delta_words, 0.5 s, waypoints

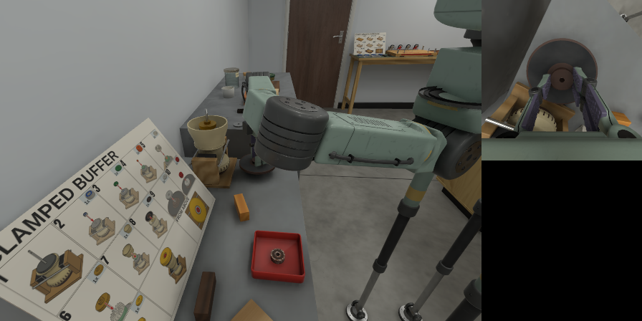R 42 409 687, 0 100 0, 45 0 -89, 38. Camera 470, -2 52 85, 100 4 0

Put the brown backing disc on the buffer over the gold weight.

R left 22 up 180 away 1 tipaway 0 close 9
